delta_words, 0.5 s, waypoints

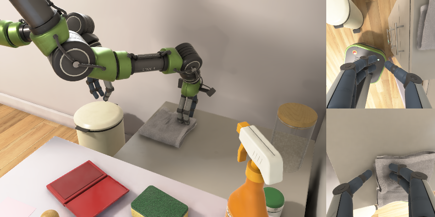R 86 610 877, -7 99 -15, -44 -17 -88, 37, tips 0 -28 145, 12 26 147, -12 26 147. L -206 527 888, 0 100 0, 75 0 -66, 16, tips 0 17 146, 12 -16 147, -12 -16 146. Camera 639, 0 55 84, 100 0 0

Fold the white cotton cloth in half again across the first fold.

R down 6 near 2 tipaway 0 close 8t500505499i500495499m500495499 L left 1 up 1 tipaway 0 open 1t500500500i500500500m500500500
